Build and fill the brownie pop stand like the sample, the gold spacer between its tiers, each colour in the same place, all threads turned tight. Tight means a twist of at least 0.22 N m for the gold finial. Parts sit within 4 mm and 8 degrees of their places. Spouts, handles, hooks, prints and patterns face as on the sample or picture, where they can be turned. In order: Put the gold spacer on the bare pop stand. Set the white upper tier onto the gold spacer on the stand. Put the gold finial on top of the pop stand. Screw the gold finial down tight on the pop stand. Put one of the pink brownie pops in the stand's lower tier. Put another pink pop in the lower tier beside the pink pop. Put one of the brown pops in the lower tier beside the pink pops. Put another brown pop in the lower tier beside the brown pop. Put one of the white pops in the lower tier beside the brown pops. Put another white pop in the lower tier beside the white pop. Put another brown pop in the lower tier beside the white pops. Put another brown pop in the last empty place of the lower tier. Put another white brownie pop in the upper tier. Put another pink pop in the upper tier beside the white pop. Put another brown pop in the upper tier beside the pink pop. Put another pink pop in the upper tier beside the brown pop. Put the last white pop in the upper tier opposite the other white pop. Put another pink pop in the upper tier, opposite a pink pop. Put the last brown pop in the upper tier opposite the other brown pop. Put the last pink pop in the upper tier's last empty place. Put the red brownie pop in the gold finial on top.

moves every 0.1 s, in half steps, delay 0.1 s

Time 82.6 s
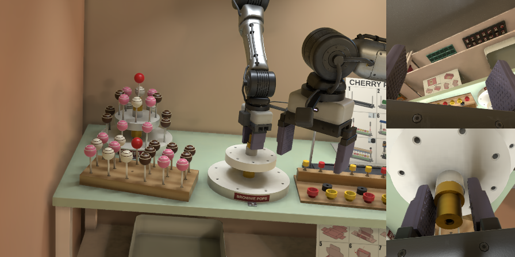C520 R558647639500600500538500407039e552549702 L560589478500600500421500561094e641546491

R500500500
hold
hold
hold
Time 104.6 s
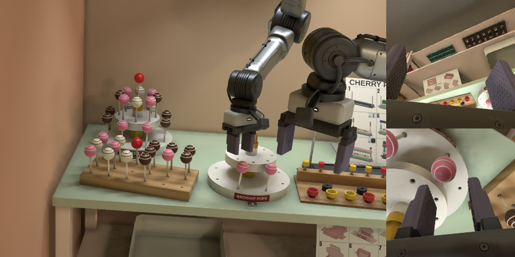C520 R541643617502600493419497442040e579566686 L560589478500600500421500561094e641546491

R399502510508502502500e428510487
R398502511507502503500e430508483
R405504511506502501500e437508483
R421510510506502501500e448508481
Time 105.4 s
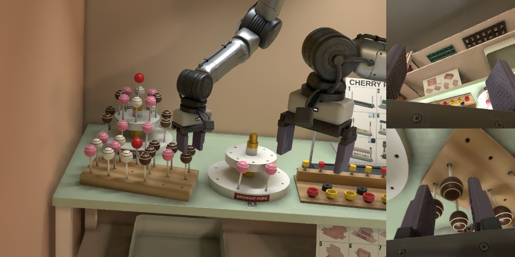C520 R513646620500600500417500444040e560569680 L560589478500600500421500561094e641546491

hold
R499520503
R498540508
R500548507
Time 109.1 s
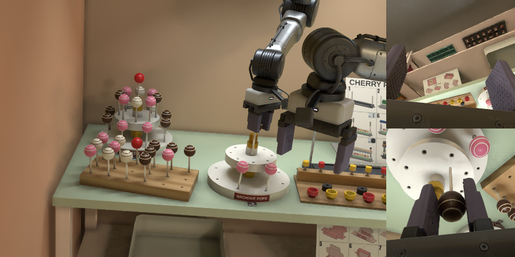C520 R565629626496600499425496434030e596552697 L560589478500600500421500561094e641546491

R602518508498494501500e567470500
R575552507501494502500e542494488
R543584504501494502500e513518475
R514590500e493532471
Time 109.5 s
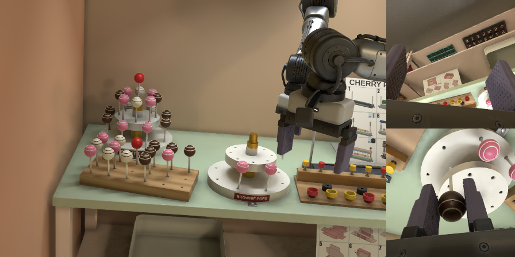C520 R583637627495600499428495431030e605551695 L560589478500600500421500561094e641546491

R504574500498496501500e489530476
R500542500e493518485
Re497506495
hold
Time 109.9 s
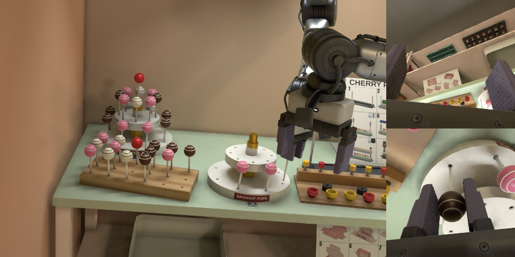C520 R584650627494600498430494429030e604555692 L560589478500600500421500561094e641546491

hold
hold
R498504501
R498508501
R498514501
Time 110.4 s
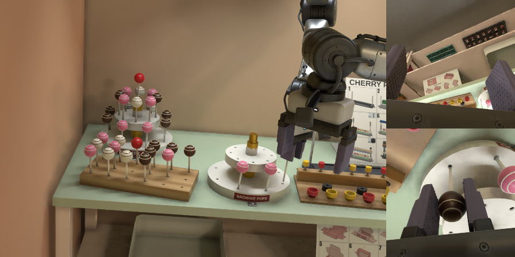C520 R584650627494600498430494429030e604555692 L560589478500600500421500561094e641546491

R500516500
R500518500
R499516498
R498516501
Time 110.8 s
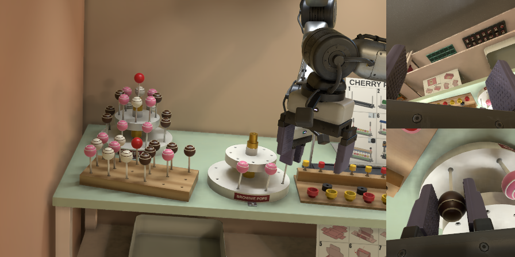C520 R584654627494600498430494429030e603556690 L560589478500600500421500561094e641546491

R498514501
hold
hold
R500500500
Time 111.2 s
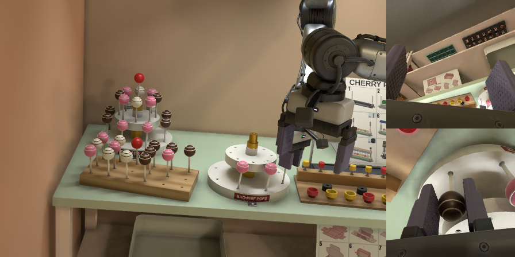C520 R584656628494600498430494429030e603557689 L560589478500600500421500561094e641546491

hold
R500500500500500500509
hold
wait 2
R500496500
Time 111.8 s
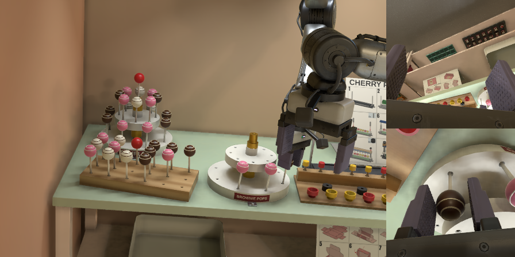C520 R584656627494600498430494429039e603557689 L560589478500600500421500561094e641546491

R500472500
R498444501501498497500e498476527
R488422503500494496500e479470542
R469416503498488494500
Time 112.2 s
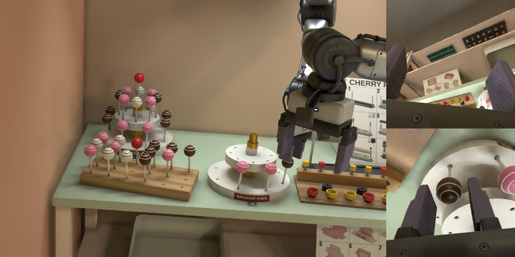C520 R583646628496600497431495428039e602553694 L560589478500600500421500561094e641546491

R442426506497486492500
R420446508497486492500
R405470511496488493500e400496528
R399488510496488493500e391500519
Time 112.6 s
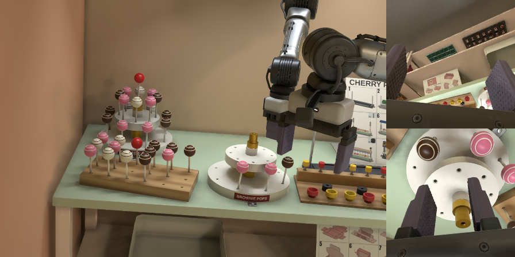C520 R568634629502600495438497422039e586550702 L560589478500600500421500561094e641546491

R396498512498488494500e395500510
R396502512498490494500e401496504
R398504511498490494500e404492502
R398502511497490495500e405488499
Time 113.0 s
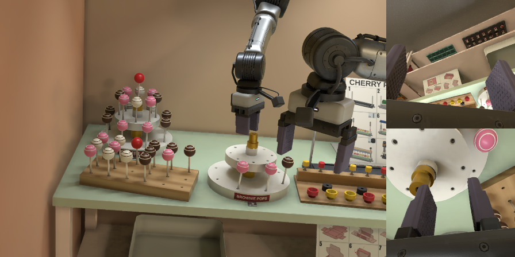C520 R547634632507600494444499417039e565550703 L560589478500600500421500561094e641546491

R398504511497490495500
R398508511498490494500
R402520510498490494500
R411534509498488494500
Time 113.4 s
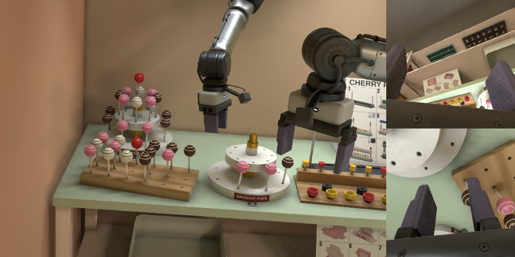C520 R525636634511599493450499413039e547547701 L560589478500600500421500561094e641546491

R439550508498488494500
R466554503497490495500
R489538502
hold
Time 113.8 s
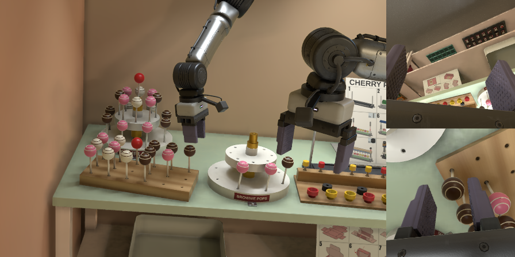C520 R517645635516598492456500410039e541550696 L560589478500600500421500561094e641546491

hold
hold
R498520501498500497500
R495540503498500494500
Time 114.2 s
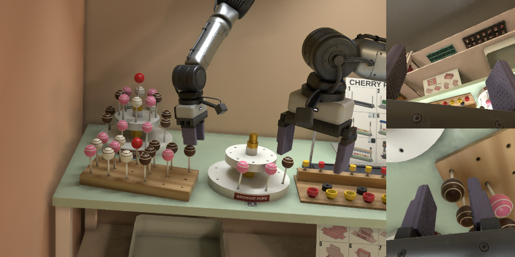C520 R516647635516598492456499410039e541552695 L560589478500600500421500561094e641546491

R494546502
R496538500499500498500
R499522503
R501508502
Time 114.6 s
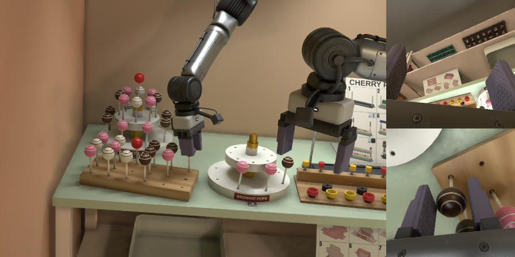C520 R515655635519598491456500410039e541555691 L560589478500600500421500561094e641546491

hold
R500500500500500500494
hold
hold
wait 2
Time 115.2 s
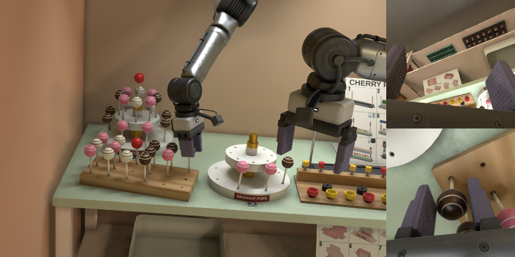C520 R516655635519598491456500410033e542556691 L560589478500600500421500561094e641546491

hold
hold
hold
hold
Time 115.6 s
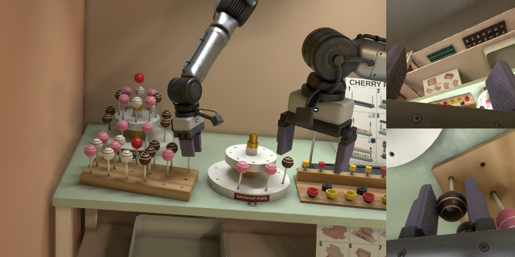C520 R515655635519598491456500410033e542556691 L560589478500600500421500561094e641546491

R500500500500500500497
hold
hold
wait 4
R498474501500498500500
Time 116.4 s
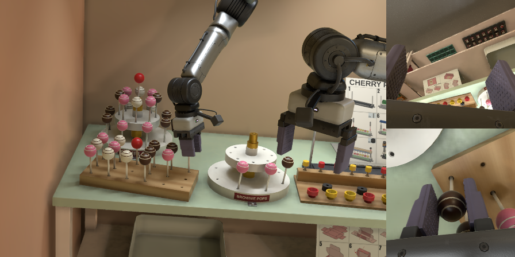C520 R515655635519598491456500410031e542556691 L560589478500600500421500561094e641546491

R497446499500496500500
R497420502501488502500
R501406502501480502500
R509398504499474503500
